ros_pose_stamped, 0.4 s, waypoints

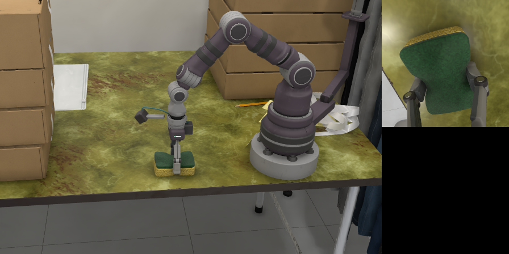R 188 206 772, 0 0 -100, 70 -71 0, 48. Camera -434 1028 1470, 50 -71 -50, -80 -60 4
pose: {position: {x: 0.1882, y: 0.2060, z: 0.7720}, orientation: {x: -0.925, y: -0.380, z: -0.001, w: 0.000}}
gripper: {position: 0.0481}

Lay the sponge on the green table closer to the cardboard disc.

pose: {position: {x: 0.1627, y: 0.1800, z: 0.7701}, orientation: {x: -0.923, y: -0.384, z: 0.001, w: -0.001}}
gripper: {position: 0.0461}
